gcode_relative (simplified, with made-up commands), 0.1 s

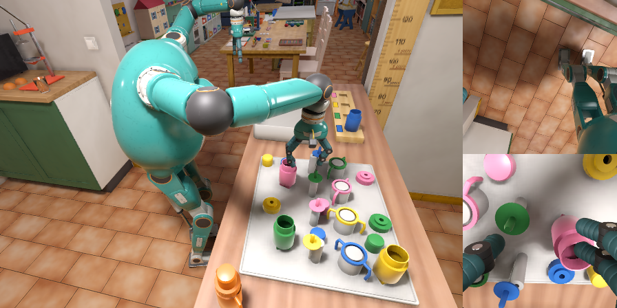R 438 -393 979, 1 0 -100, -97 24 -1, 61, tips 0 -40 145, 12 39 147, -12 38 147. L 329 330 1098, 0 -1 -100, 0 -100 1, 126, tips 0 75 145, 12 -74 147, -12 -74 147. Base. Camera 179 -961 1475, 5 79 -61, 99 -11 -6

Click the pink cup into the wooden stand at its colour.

T1 G91 G1 X-10.0 Y5.7 Z0.4 A0.4 B0.0 C3.7 S61.9
